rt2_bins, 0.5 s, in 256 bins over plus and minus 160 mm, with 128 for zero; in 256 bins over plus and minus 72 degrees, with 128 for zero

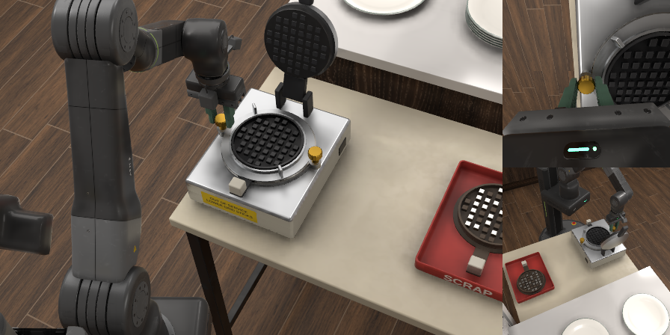R 551 -131 886, 0 0 -100, -35 -94 0, 29. Base. Camera -493 -367 2047, 61 11 -78, 6 -99 -9

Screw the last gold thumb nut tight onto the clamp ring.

0 128 128 128 128 128 87 211 128 128 128
